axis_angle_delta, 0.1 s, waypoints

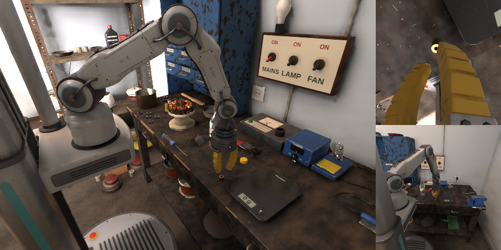R 419 -230 65, 0 0 -100, -29 -96 0, 23. Camera 16 -655 566, 46 74 -48, 84 -54 -4

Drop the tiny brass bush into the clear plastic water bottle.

position: 0.0 0.0 -2.0; rotation: 0.56 -0.76 0.33 0.3; gripper: 2.2
